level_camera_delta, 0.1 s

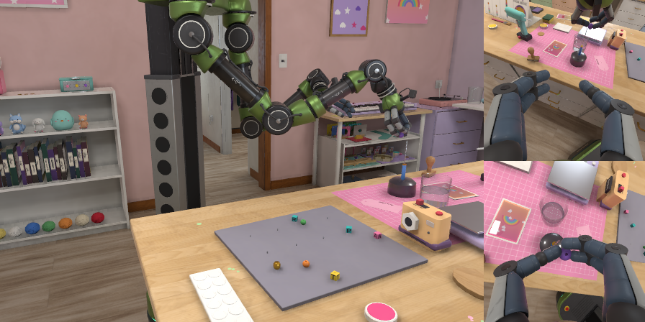R 513 273 1194, 17 81 -56, -75 -26 -61, 5, tips 0 -12 129, 12 5 129, -12 14 131. L 395 241 1457, 57 50 -65, -75 0 -66, 44, tips 0 31 145, 12 -30 146, -12 -30 146. Base. Camera 467, 0 28 96, 100 2 0

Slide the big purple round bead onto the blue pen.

R506501496500500500495t500504498i500501500m500494497 L500500500500500500499t500500500i500500500m500500500 B500500500
